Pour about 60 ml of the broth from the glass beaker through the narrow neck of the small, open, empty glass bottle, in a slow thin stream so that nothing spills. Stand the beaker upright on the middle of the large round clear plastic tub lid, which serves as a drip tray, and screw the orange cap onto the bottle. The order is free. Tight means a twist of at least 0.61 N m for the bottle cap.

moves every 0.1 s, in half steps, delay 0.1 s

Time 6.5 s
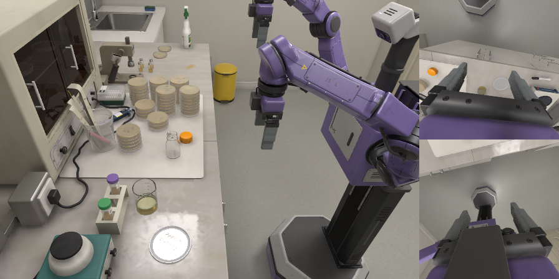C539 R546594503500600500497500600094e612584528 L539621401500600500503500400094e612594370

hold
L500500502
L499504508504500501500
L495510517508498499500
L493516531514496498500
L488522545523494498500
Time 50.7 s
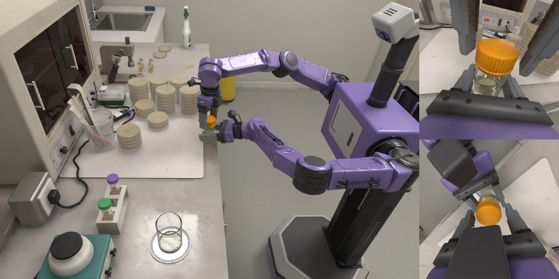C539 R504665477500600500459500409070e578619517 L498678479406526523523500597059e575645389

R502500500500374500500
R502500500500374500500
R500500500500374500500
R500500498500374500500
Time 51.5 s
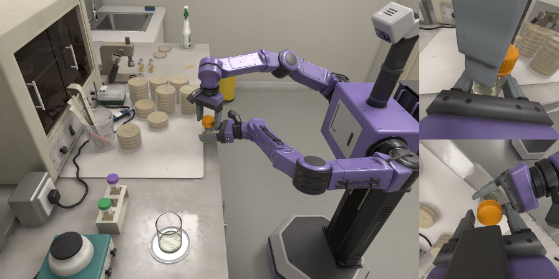C539 R504665477500600500591500459070e577620517 L498678479406526523523500597059e575645389

R500500500500406500500
R502500500500440500500
hold
hold
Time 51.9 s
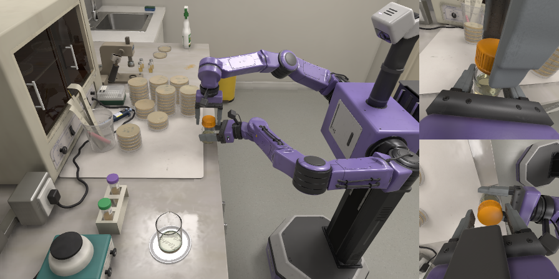C539 R504665477500600500600500499070e577620517 L498678479406526523523500597059e575645389

R500498500
hold
hold
R500500500500500500460
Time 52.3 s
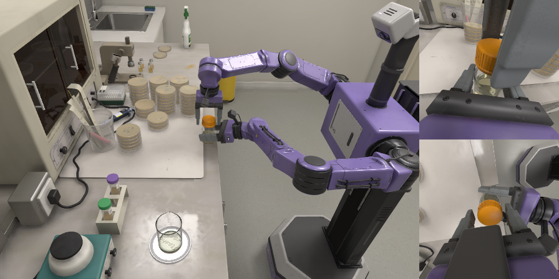C539 R504665477500600500600500501070e577620517 L498678479406526523523500597059e575645389

R502500500500500500460
R502500500500500500460
R500500500500500502490
R500500500500504502490
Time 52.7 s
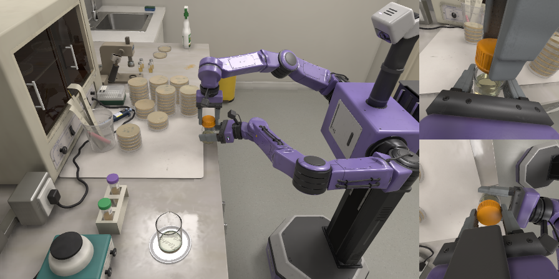C539 R504665477500600500600500501053e577620518 L498678479406526523523500597059e575645389

R500500500500526500490
R500500500500554500500
R500500500500588500500
R500500498500610500500
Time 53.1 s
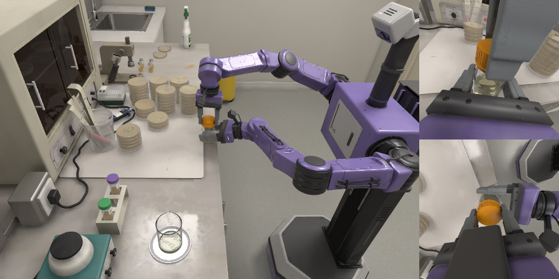C539 R504665477500600500597500476053e577620518 L498678479406526523524500597059e575645389

R500500500500622500500
R500502500500626500500
R500502498500626502500
R500502498500626502500e504492499
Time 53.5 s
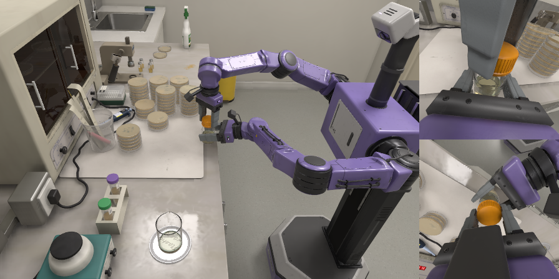C539 R504665478501600500557500418053e577620517 L498678479406526523524500597059e575645389

R500500498500626502500
R500500498500628500500
R500500498500628500500
R500502498498628502500
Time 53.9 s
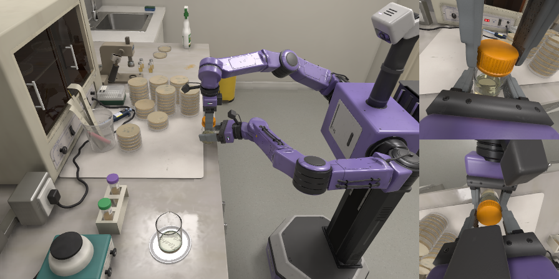C539 R504665477500600501495501400053e578619516 L498678479406526523524500597059e575645389

R500502500498626502500
R500500500498626502500
R500500500498626502500
R500500498500628502500
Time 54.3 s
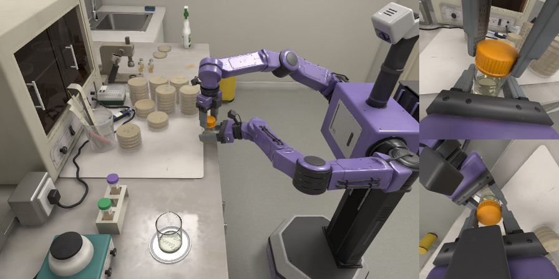C539 R504665478500600500423501436053e578619517 L498678479406526523524500597059e575645389

R498502498500628502500
R498502498498628500500
R498502498498626500500
R500500500500624502500
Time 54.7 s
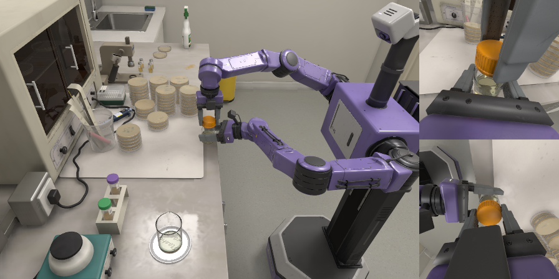C539 R504666477501600500400501506053e578619517 L498678479406526523523500597059e575645389

R500500500500612502500
R500500500500594502500
R498500498500564500500
R498500498
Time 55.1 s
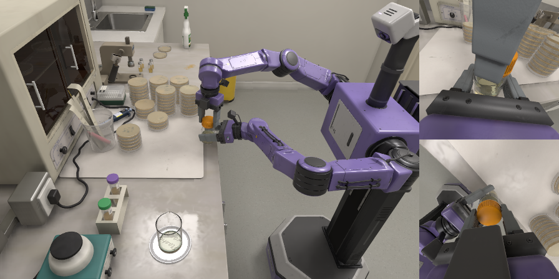C539 R504666478500600500417500555053e578618517 L498678479407526524525499597059e575645388

L500500500498496500490
R503500496498504500500 L498498500498496502490
L498498500498496502490
hold
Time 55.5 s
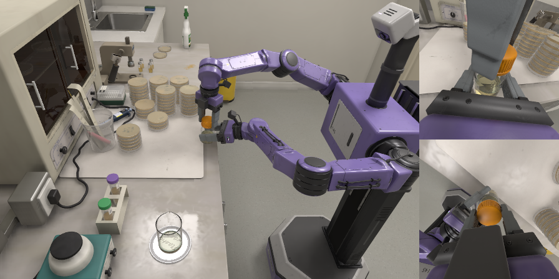C539 R504666478500600500421499562053e578619517 L498678479406526524525499597058e575645388

hold
hold
R503500496498522498500
R503500496498540498500
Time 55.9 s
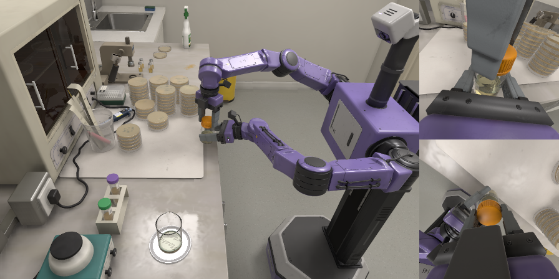C539 R504666478499600500421499562053e578619517 L498678479406526524525500597058e575645388

R505500497498540498500
hold
hold
R503500496
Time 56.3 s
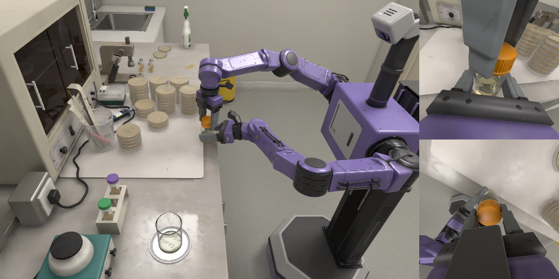C539 R504666478499600500432499573053e578618517 L498678479407526526526499596058e575645388

hold
hold
hold
hold
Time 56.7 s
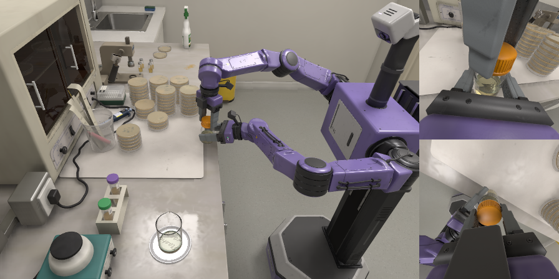C539 R504666478500600500432500574053e578619517 L498678479407526526526499596058e575645387

hold
hold
hold
hold
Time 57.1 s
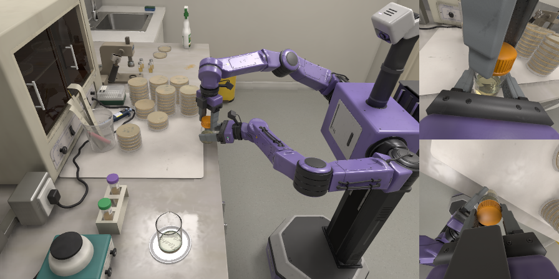C539 R504666478500600500432500574053e578619517 L498678479407526526526499596058e575645387

hold
hold
hold
hold
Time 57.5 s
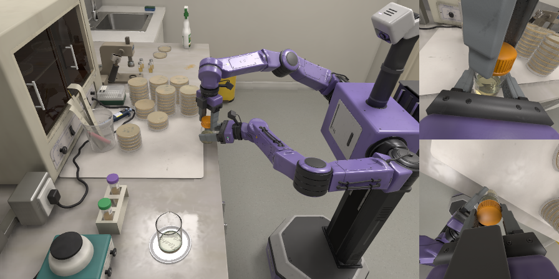C539 R504666478500600500432500574053e578619517 L498678479407526525526499596058e575645388

R503500496500506500540
R503500496500506500540
R502498498500506500527
L502500500500500500500
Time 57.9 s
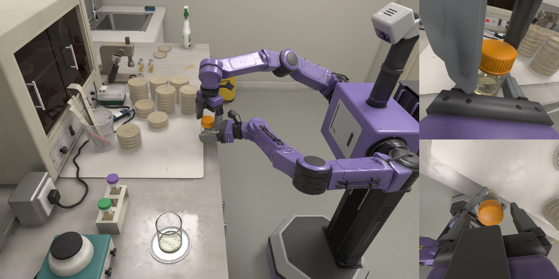C539 R504666477499600500434499575094e578618517 L498678479406526522523500597058e575645389

R502494500
R500482500
R502462502
R505436505 L498498500
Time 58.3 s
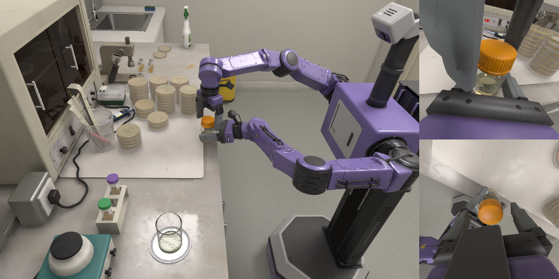C539 R504664477500600500435500576094e578618517 L498678479406526523523500597058e575645389

R514418511 L491498494
R525408519 L474498485
R541412533 L454498474
R559426549e544420573 L428496461
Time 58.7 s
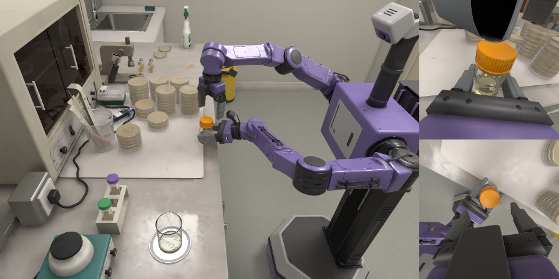C539 R507651479500600500435500576094e580615515 L495678478406526523523500597058e575645389

R571446557e554418597 L410498454
R577464562e558428601 L397498448
R570478555 L398504446
R554488542 L400510446
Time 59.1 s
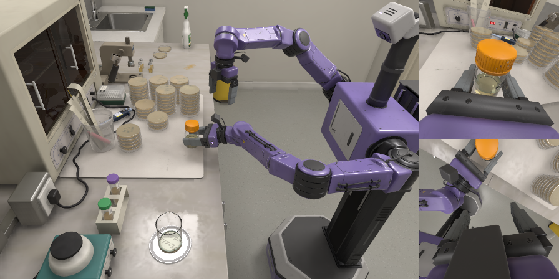C539 R518642489499600500435499576094e588602529 L480678470406526523523500597058e575648388

R534496526 L413518453
L431522462
L456524474
R502500500 L476518486
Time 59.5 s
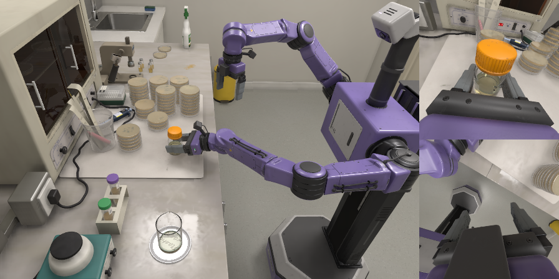C539 R523641493499600500435500576094e594598538 L465682462406526523523500597058e574652391

L491510494
L498504500
hold
hold
